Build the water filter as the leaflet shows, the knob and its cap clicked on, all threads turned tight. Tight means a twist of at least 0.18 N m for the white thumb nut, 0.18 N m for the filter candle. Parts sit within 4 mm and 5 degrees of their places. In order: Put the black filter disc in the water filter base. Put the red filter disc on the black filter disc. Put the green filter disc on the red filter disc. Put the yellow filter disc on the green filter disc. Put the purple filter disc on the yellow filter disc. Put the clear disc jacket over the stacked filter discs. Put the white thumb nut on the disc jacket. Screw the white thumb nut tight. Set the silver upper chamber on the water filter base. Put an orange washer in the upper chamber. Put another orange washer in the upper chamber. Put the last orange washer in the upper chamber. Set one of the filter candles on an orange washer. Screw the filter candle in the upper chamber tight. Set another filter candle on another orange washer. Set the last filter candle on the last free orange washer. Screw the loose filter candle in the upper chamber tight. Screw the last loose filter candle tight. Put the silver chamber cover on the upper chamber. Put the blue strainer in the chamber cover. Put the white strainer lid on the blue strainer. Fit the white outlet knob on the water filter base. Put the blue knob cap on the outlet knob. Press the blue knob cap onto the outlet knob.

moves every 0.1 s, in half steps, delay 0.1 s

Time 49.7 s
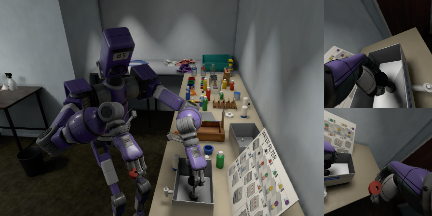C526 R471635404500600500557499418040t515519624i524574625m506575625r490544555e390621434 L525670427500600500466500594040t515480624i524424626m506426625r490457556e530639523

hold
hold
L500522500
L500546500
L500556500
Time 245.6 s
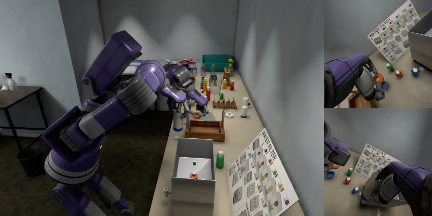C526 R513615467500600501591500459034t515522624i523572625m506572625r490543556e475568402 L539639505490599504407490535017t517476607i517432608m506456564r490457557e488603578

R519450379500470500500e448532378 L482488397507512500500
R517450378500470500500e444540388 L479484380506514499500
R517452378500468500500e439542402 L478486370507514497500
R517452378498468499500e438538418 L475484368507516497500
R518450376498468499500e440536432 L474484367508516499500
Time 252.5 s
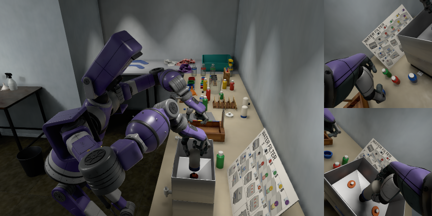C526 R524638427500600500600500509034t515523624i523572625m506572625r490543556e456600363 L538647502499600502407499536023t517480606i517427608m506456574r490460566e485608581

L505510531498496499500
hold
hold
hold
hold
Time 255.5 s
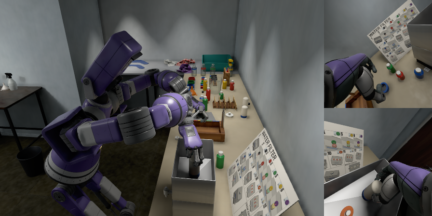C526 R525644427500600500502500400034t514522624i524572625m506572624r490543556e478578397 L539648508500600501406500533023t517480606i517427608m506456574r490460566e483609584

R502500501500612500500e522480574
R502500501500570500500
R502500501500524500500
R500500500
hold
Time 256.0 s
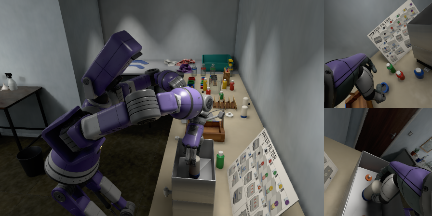C526 R525644427500600500450500413034t514522624i524572625m506572624r490543556e481576406 L539648508500600501406500533023t517480606i517427608m506456574r490460566e483609584

Rt504520495i498489498m500490497
Rt501507499i499496499m500497499
R500500500500498500500t500499500i500501500m500501500
R500500500500494500500m500501500
R500502500500484500500t500499500i500502500m500502500
R500502500500448500500t500498500i500502500m500502500
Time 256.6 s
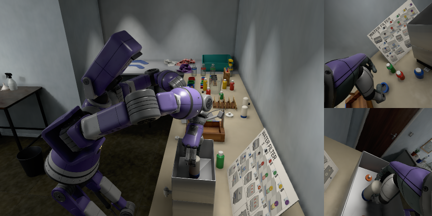C526 R525644427500600500454500411038t515520624i524573625m506573625r490543556e481576406 L539648508500600501406500533023t517480606i517427608m506456574r490460566e483609584

R500500500500410500500t499496500i500504500m500504500e472474471
R500498500500390500500i500503500
R498500499500388500500t500497500i500501500m500502500r500499502
R498500499500388500500m500499500r500499505e456512413
R498500499500388500500t501500500m500499500r500499505e453540396
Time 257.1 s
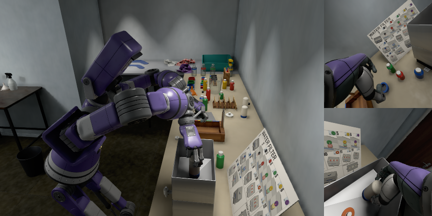C526 R525644427500600500538500407046t514516624i524577625m506577625r490542557e471572391 L539648508500600500406500533023t517480606i517427608m506456574r490460566e483609584

R500500500500390500500r500499506
R501500498500388500500r500499505
R498498499500388500500r500499504
R500500497500390500500m500501500r500499503e432540430
R501500498503398500500
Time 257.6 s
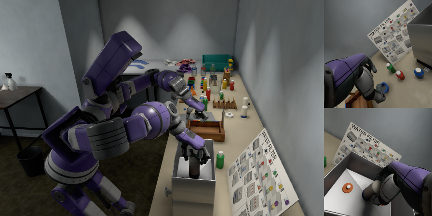C526 R524644427500600499599500486045t515516624i524577625m506576625r490540565e455584368 L539648508500600500406500533023t517480606i517427608m506456574r490460566e483609584

R501500498503408500500r500500501
R502502497502412501500
R502500497502418501500e495524489
R503500500500416500500
R503500500500412500500
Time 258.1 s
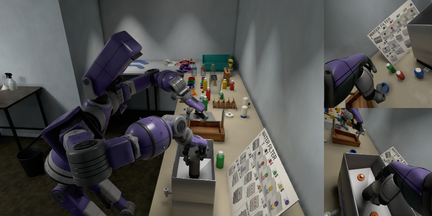C526 R524644427500600500577500564045t515516624i524577625m506577625r490540566e451592362 L539648508500600501406500533023t517480606i517427608m506456574r490460566e483609584

R501502498500406500500e545532517
R501502498500400500500
R502502501500394500500e568518543
R500502503500390500500
R500500503498388499500
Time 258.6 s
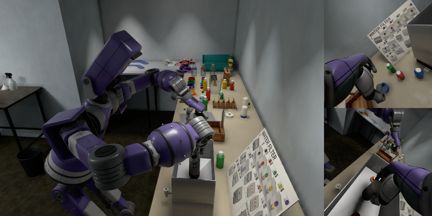C526 R525644427500600500496500600045t515516624i524577625m506577625r490540566e467599371 L539649508500600501406500533023t517480606i517427608m506456574r490460566e483609584

R502500501498386499500e578502581
R500500500498386499500
R500498500497412500500
R500500500497456500500
R500500500
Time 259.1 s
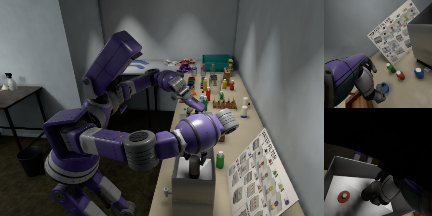C526 R525644427500600501419499558045t515516624i524577625m506577625r490540566e481601388 L539648508500600501406500533023t517480606i517427608m506456574r490460566e483609584

hold
R500500500497500500500
R500500500
hold
hold
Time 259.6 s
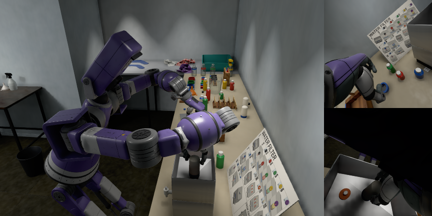C526 R525644427500600500418500557045t515516624i524577625m506577625r490540566e482601388 L539648508500600501406500533023t517480606i517427608m506456574r490460566e483609584

hold
R501500498
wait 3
R500502500500502500500t500505500i499495500m500496500
R500500500500506500500
R498500499500512500500t500505500
R500500500500526500500t500504500i500501500m500496500
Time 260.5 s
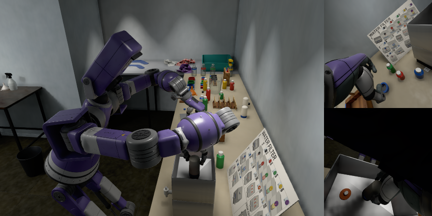C526 R525644427500600500420500559039t515520624i524573625m506574625r490540566e481601387 L539648508500600501406500533023t517480606i517427608m506456574r490460566e483609584

R500500500500562500500t500499500i500501500m500499500e464494453
R501500498501596498500t501510498i500495499m500496499r500500499
R498500496501612498500t502521495i499489498m500492498r500500497e422492416
R497498498503618500500t503529492i499485497m500487496
R498498499503618500500t504526492i498485497r500500497e415484433
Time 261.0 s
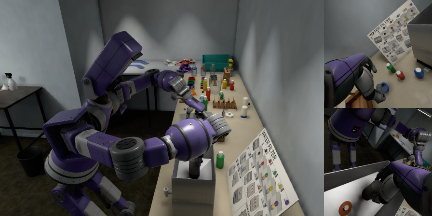C526 R525644427500600499482501598035t514523624i524573625m506573625r490540564e465599370 L539648508500600500406500533023t517480606i517427608m506456574r490460566e483609584

R500498500503614500500t504527492i498484496m500485495r500500497
R499498502501604498500e437460471
R499498502501592498500r500500497
R499498502503588500500r500500497e465450498
R499498502503584500500e481460503
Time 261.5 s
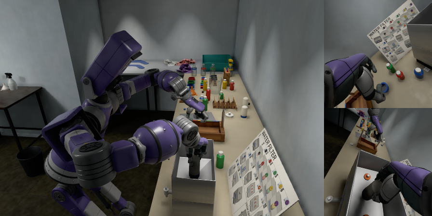C526 R525644427500600499570501571034t514523624i524572625m506572625r490540560e450589363 L539648508500600501406500533023t517480606i517427608m506456574r490460566e483609584

R499498502500582500500t505527492r500501497e501486506
R499500502500590500500e525512510 L500500500
R500500503500598500500e544510521
R500498503500606500500t505526492i498485497m499487496r500501499
R500498503498612499500
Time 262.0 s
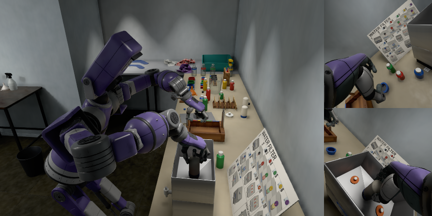C526 R524644427499600501600501495034t514523624i524572625m506572625r490541557e457587368 L539648508500600501406500533023t517480606i517427608m506456574r490460566e483609584

R502498501498616499500e577468578
R502500501500620500500e575464592
R502500501499618502500t504525492i498486496m500488496r500501499e568470594
R502500501497618500500t504524493i498487497m500489496e559472597
R502500501498618503500e548470599
